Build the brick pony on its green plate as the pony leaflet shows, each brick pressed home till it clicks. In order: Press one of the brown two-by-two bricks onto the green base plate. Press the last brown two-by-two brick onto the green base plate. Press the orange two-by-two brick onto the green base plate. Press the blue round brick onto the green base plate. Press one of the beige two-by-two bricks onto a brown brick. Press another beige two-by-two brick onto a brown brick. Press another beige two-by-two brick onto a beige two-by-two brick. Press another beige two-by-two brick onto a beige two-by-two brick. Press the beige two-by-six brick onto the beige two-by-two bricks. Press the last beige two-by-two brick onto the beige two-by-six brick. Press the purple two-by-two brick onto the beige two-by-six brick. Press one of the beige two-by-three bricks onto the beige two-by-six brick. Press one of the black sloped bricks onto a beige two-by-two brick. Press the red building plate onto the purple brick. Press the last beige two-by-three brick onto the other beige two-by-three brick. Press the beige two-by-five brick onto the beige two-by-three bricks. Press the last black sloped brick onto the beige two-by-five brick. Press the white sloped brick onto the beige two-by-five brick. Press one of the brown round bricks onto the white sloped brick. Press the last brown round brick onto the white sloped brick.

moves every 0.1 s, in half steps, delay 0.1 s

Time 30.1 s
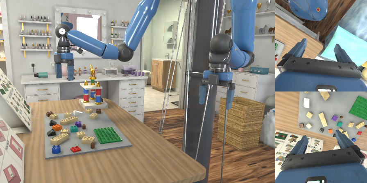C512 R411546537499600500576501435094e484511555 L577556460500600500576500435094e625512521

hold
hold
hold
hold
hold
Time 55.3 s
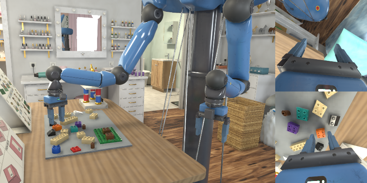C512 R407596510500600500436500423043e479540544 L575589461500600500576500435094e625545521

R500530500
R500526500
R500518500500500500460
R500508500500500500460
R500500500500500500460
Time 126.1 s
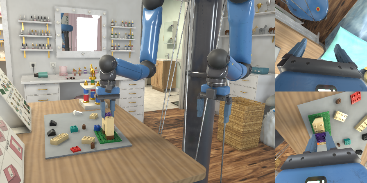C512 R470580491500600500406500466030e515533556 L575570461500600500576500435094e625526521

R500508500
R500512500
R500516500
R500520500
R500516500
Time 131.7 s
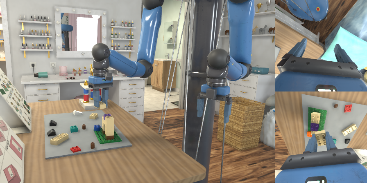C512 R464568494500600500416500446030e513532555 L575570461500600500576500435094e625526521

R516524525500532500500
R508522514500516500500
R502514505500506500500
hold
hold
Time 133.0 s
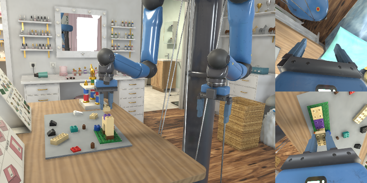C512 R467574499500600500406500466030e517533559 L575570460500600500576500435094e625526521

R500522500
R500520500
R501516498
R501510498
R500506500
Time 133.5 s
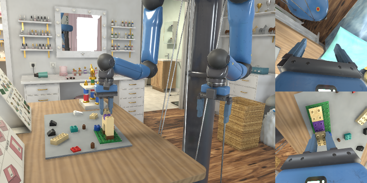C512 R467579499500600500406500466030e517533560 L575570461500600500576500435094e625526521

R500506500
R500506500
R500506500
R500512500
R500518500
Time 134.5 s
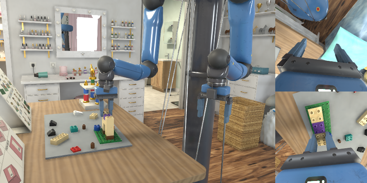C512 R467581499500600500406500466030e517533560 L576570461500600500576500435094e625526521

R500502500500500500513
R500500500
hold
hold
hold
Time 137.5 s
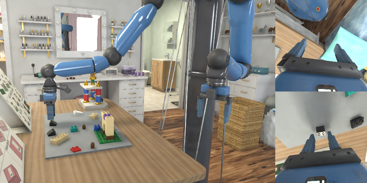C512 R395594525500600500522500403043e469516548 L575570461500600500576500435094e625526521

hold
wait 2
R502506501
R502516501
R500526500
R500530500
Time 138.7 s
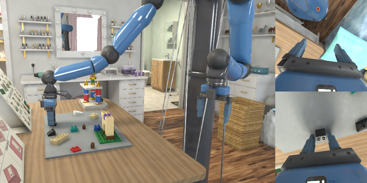C512 R395602525500600500522500403031e466514547 L575570460500600500576500435094e625526521

R500498500500500500469
hold
R502498501
R503484499
R505466498500502500500
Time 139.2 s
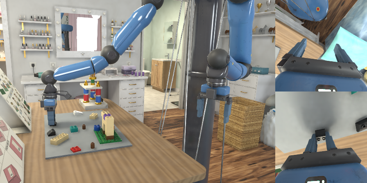C512 R396600525500600500522500403030e468515547 L575570460500600500576500435094e625526521

R520456488500512500500
R544452476500524500500
R574450460500538500500
R596450447500550500500
R604454442501554498500
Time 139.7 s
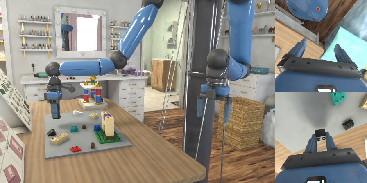C512 R410587516499600500494500400030e484524548 L575570461500600500576500435094e625526521

R607456441501556498500
R607460441501558498500
R606464443499556497500
R606466443498556499500
R607470441500558500500
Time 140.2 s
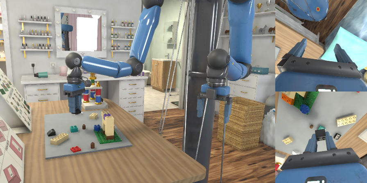C512 R437577502500600500449500414030e502530549 L575570460500600500576500435094e625526521

R607476441501558498500
R607482441499556497500
R601490445498552499500
R591496448500548500500
R569502460501538498500
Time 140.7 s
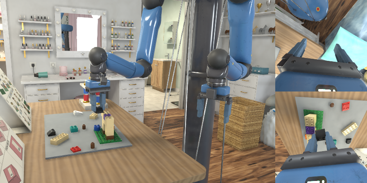C512 R465571486499600500413499450030e511532549 L575570460500600500576500435094e625526521

R546504475499526497500
R524506488498514499500
R508506495
hold
hold
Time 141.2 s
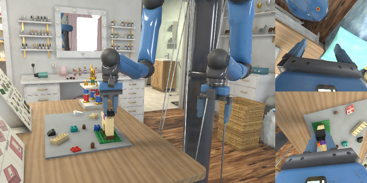C512 R474573481500600500406500466030e512532549 L575570461500600500576500435094e625526521

hold
hold
R500500500
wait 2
R500506500
R501512498
R501510498
R500506500
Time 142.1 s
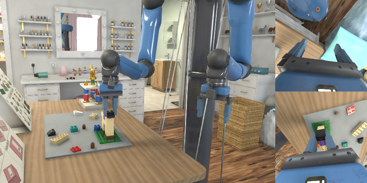C512 R474574481500600500406500466030e512532549 L575570461500600500576500435094e625526521

R500506500
R500506500
R500508500
R500512500
R500518500
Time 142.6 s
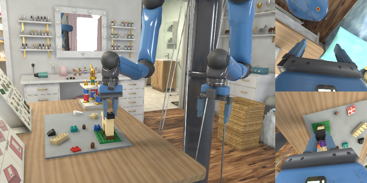C512 R474575481500600500406500466030e512532549 L575570461500600500576500435094e625526521

R500522500
hold
hold
hold
R500512500
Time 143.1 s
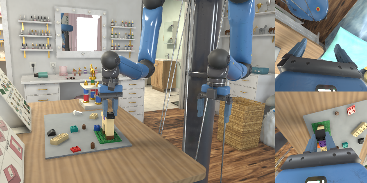C512 R474575481500600500406500466030e512532549 L576570461500600500576500435094e625526521

R499504502
hold
hold
R499502502
R500502500
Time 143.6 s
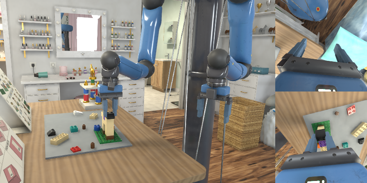C512 R474575481500600500406500466030e512532549 L575570461500600500576500435094e625526521

hold
R501502498
R501500498
hold
R502500501
hold
R499500502
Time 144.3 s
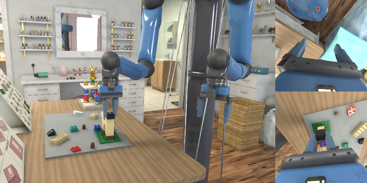C512 R474575481500600500406500466030e512532550 L575570460500600500576500435094e625526521

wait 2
R500502500
R500506500
R500510500
R500514500
R500514500
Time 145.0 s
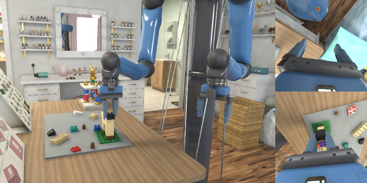C512 R474576481500600500406500466030e512532549 L575569461500600500576500435094e625526521

R500514500
hold
hold
R500508500
R500502500500500500513
hold
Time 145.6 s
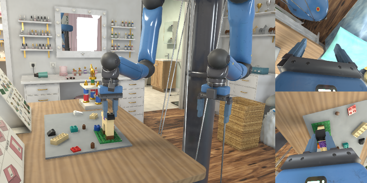C512 R474576481500600500406500466030e512532549 L575570461500600500576500435094e625526521

R500500500
hold
hold
hold
R500498500
R500484500
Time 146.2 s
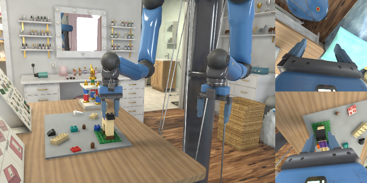C512 R474576481500600500406500466043e512532550 L575570460500600500576500435094e625526521

R500470500
R498464499
R497464497
R484472487501496498500
R465486474501490498500
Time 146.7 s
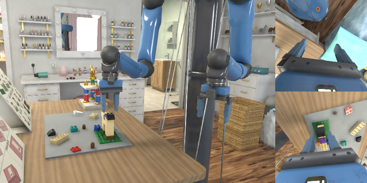C512 R472567480500600499407500464043e510531546 L575570461500600500576500435094e625526521

R448506458502486501500
R432524448500482500500
R427544444500480500500
R427562444499480502500
R430574447499480502500
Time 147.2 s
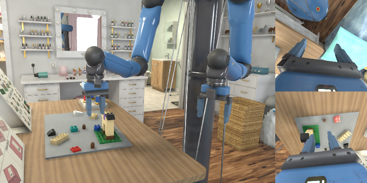C512 R456574468501600501413501451043e499525532 L575570460500600500576500435094e625526521

R439576453497482501500
R454570465497488501500
R470558478499492502500
R484538487
R493516495497498501500
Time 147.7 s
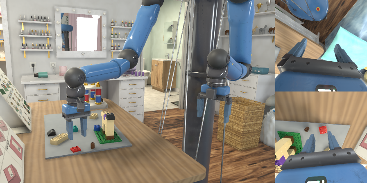C512 R443593457500600501420501440043e489516520 L575570460500600500576500435094e625526521

R498504499
R502502501
R502500501500500500500
hold
hold
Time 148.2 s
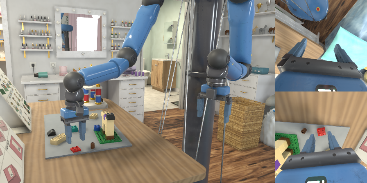C512 R443594457500600500420500440043e488516520 L575570461500600500576500435094e625526521

R500508500
R502520501
R502530501
R500536500
R500532500
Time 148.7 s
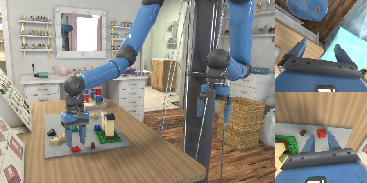C512 R443600457500600500420500440043e487514518 L575570461500600500576500435094e625526521

R500520500500500500460
R500510500500500500460
R501502498500500500460
hold
R500498500500500500462
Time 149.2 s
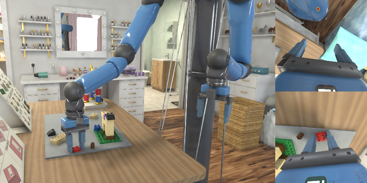C512 R443603457500600500420500440031e486512516 L575570461500600500576500435094e625526521

hold
R501498503
R501484503
R504464506500502500500
R516446519500506500500
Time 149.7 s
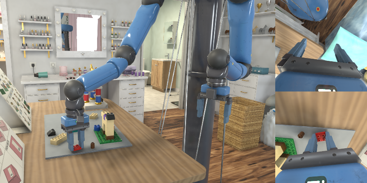C512 R444598458500600500419500441031e488515519 L575570460500600500576500435094e625526521

R527434534500508500500
R538422547500512500500
R547412557500514500500
R550414560501514498500
R549420562503516499500
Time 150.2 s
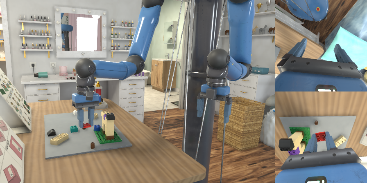C512 R455575472500600499413499451031e500527536 L575570461500600500576500435094e625526521

R549438562503516499500
R550456560503514499500
R547480557501514498500
R544502553501514498500
R535524544503512499500
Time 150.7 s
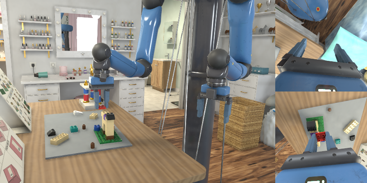C512 R468569488500600500407500464031e510532550 L575570461500600500576500435094e625526521

R523538528502508501500
R513532516
R504518506
R500506500
hold
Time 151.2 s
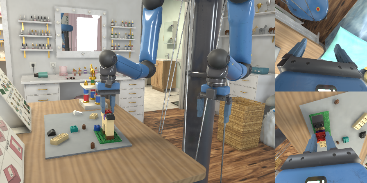C512 R470574491500600500406500466031e514533555 L575570461500600500576500435094e625526521

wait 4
R500500500
hold
hold
R500506500
R501510498
R501510498
R501508498
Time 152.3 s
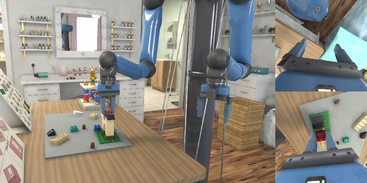C512 R470576491500600500406500466031e514533555 L575570461500600500576500435094e625526521

R500506500
R500504500
R500508500
R500514500
R500518500
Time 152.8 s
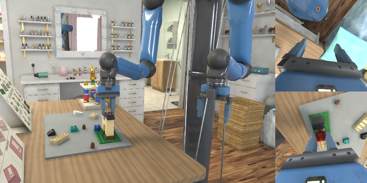C512 R470577491499600500406500466031e514533555 L575570461500600500576500435094e625526521

R500518500
R500520500
hold
hold
R500510500
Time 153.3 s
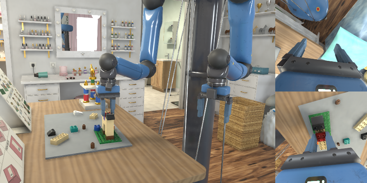C512 R470577491500600500406500466031e514533555 L576570461500600500576500435094e625526521

R500504500500500500512
R500502500
hold
hold
R501496503
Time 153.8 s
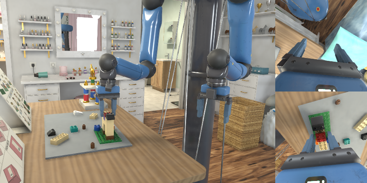C512 R470578490500600500406500466043e515533555 L575570460500600500576500435094e625526521

R499482504
R496470511500502500500
R484470535501508498500
R474476561501514498500
R466490581500518500500
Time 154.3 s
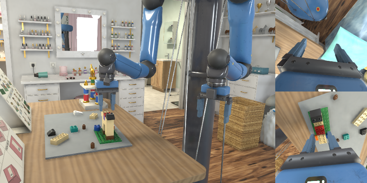C512 R467571498500600500404500471043e516533558 L575570460500600500576500435094e625526521

R461504594500520500500
R460516598500522500500
R459526600502522501500
R459536600502522501500
R458542597501522503500
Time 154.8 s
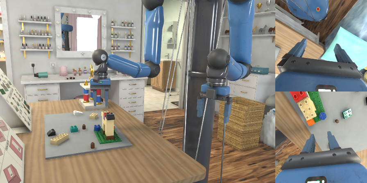C512 R456577525501600499400501492043e523533565 L575570461500600500576500435094e625526521

R458544597501522503500
R458546597502522501500
R461546594502520501500
R465544585502518501500
R473538564502514501500
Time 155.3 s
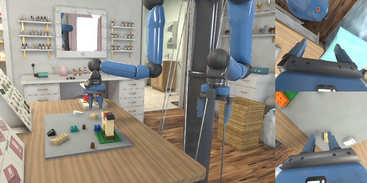C512 R445590553501600499401501513043e524533564 L575570461500600500576500435094e625526521

R480530541502510501500
R489520522
R496512509
R499506502
hold
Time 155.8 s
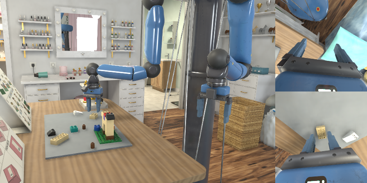C512 R443594557500600500401500516043e522533564 L575570461500600500576500435094e625526521

hold
hold
R498502499
R497504497500502500500
R498508495
R500514496
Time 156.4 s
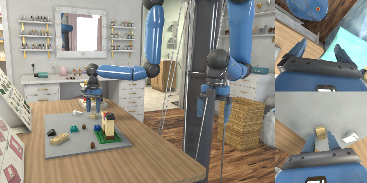C512 R442596556500600500401500517043e521533563 L575570461500600500576500435094e625526521

R499522497
R500528500
R500524500
R500516500499500502460
R500508500499500502460
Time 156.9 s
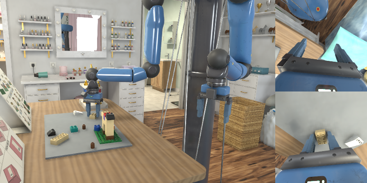C512 R442601556500600500401500517042e521533563 L575570461500600500576500435094e625526521

R500502500500500500460
R500500500500500500465
hold
hold
R500496500
R501482498
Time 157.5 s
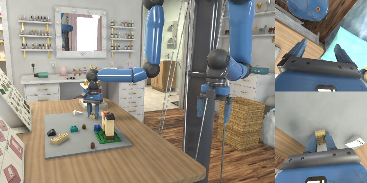C512 R442601556500600500401500517030e521533563 L575570461500600500576500435094e625526521

R506462490500498500500
R516438465500490500500
R528420438501484498500
R537422416501478498500
R542432405498474499500
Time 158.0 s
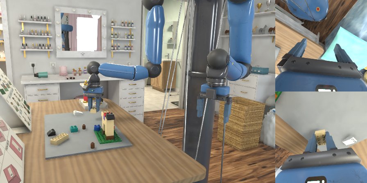C512 R446586546500600501400499508030e524533565 L575570461500600500576500435094e625526521

R545444402498474499500
R546456400499474497500
R544466399499472497500
R544472399498472499500
R542480405498474499500
